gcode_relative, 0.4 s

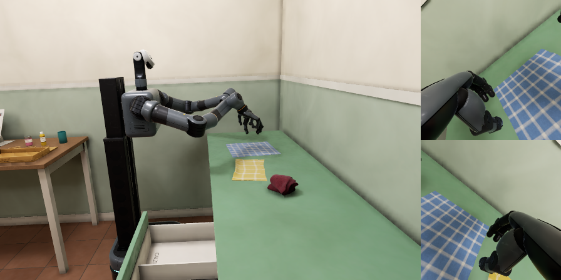R 678 -28 945, -1 1 -100, 100 -2 -1, 44, tips 17 16 123, 26 77 125, 6 78 125, -13 40 66. L 678 212 946, -1 0 -100, -100 1 1, 43, tips 17 -17 123, 26 -77 124, 6 -77 125, -13 -40 66. Base. Camera 366 -1622 1338, 4 96 -26, 100 -5 -4

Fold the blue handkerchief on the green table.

T1 G91 G1 X2.1 Y-1.2 Z-9.3 A0.0 B0.0 C0.0 S42.1
T1 M100 (thumb) -0.1 1.4 0.0
T1 M100 (index) -0.1 -1.2 0.0
T2 G91 G1 X0.2 Y-0.9 Z-9.2 A0.0 B0.0 C0.0 S41.9
T2 M100 (thumb) -0.1 -1.7 0.0
